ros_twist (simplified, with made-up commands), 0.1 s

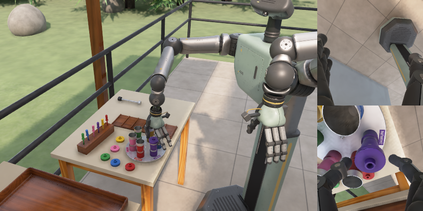R 572 -63 116, 8 4 -100, -52 86 -1, 60, tips 0 -40 145, 23 97 133, 0 38 147, -23 100 132. L 336 448 437, 0 0 -100, 0 -100 0, 126, tips 0 76 145, 23 -74 147, 0 -74 147, -23 -74 147. Base. Camera 834 1042 974, -22 -84 -50, -97 24 1

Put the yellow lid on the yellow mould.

right_twist: {linear: {x: 0.002, y: -0.010, z: 0.069}, angular: {x: -0.01, y: 0.02, z: 0.18}}
right_gripper: {position: 0.061}
right_thumb: {thumb_x: 0.000, thumb_y: 0.000, thumb_z: 0.000}
right_index: {index_x: 0.000, index_y: 0.000, index_z: 0.000}
right_middle: {middle_x: 0.000, middle_y: 0.000, middle_z: 0.000}
right_ring: {ring_x: 0.000, ring_y: 0.000, ring_z: 0.000}
left_twist: {linear: {x: 0.000, y: 0.000, z: 0.000}, angular: {x: 0.00, y: 0.00, z: 0.00}}
left_gripper: {position: 0.126}
left_thumb: {thumb_x: 0.000, thumb_y: 0.000, thumb_z: 0.000}
left_index: {index_x: 0.000, index_y: 0.000, index_z: 0.000}
left_middle: {middle_x: 0.000, middle_y: 0.000, middle_z: 0.000}
left_ring: {ring_x: 0.000, ring_y: 0.000, ring_z: 0.000}
cmd_vel: {linear: {x: 0.000, y: 0.000}, angular: {z: 0.00}}
